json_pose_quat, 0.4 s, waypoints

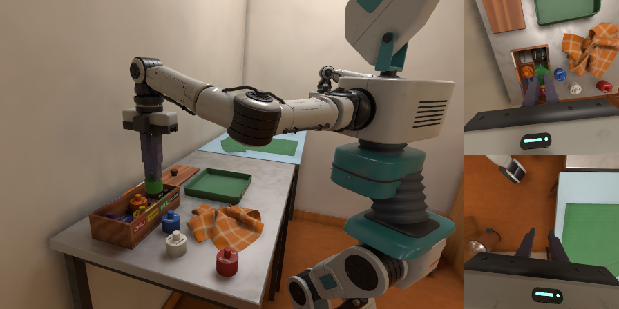R 476 -226 158, 0 0 -100, 84 54 0, 35. L 266 666 132, 0 0 -100, -76 -65 0, 14. Base. Camera -367 820 396, 80 -51 -31, -52 -85 4
{"right": {"position": [0.476, -0.226, 0.158], "rotation": [0.000, -0.479, -0.878, 0.001], "gripper": 0.035}, "left": {"position": [0.266, 0.666, 0.132], "rotation": [0.001, -0.909, 0.418, 0.000], "gripper": 0.014}, "base": [0.000, 0.000, 0.000]}

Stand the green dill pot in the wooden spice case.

{"left": {"position": [0.267, 0.665, 0.109], "gripper": 0.000}}
